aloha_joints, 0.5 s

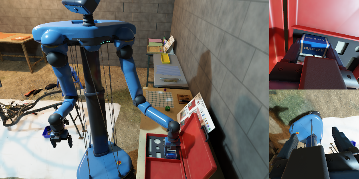R joints 18 -21 127 0 -106 2, 299 -285 95, 0 0 -100, -34 -94 0, 94. L joints 20 22 71 2 -87 -46, 569 382 47, 10 1 -100, -44 -90 -5, 67. Torso joints 801. Base. Camera 1156 -131 980, -80 32 -51, 36 93 2
[0.344, 0.384, 1.237, 0.029, -1.520, -0.797, 0.72, 0.315, -0.360, 2.225, 0.002, -1.856, 0.033, 1.00, 0.801, 0.000, 0.000, 0.000]

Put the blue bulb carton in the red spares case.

[0.329, 0.463, 1.092, -0.002, -1.544, -0.783, 0.61, 0.315, -0.361, 2.226, 0.002, -1.856, 0.033, 1.00, 0.801, 0.000, 0.000, 0.000]
